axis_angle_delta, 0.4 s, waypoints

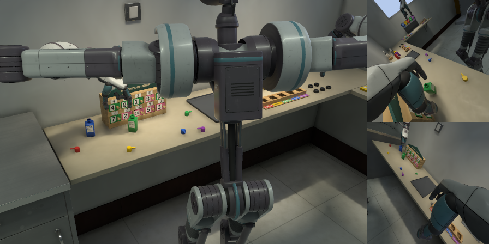R 387 -512 325, -1 1 -100, 67 74 0, 65, tips 21 -1 153, 21 116 155, 9 54 93. L 465 377 165, -1 0 -100, -2 100 0, 55, tips 21 -7 153, 21 -110 155, 9 -54 92. Camera -1004 349 897, 85 -17 -49, -18 -98 2

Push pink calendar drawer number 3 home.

right position: -0.1 0.0 0.0; rotation: -0.42 0.10 0.90 0.8; gripper: 6.5; thumb: 0.0 0.1 0.0; index: 0.0 0.0 0.0; middle: 0.0 0.0 0.0
left position: -5.2 8.7 4.7; rotation: 0.00 0.00 1.00 29.8; gripper: 6.5; thumb: 0.0 0.7 0.0; index: 0.0 -0.6 0.0; middle: 0.0 0.0 0.0
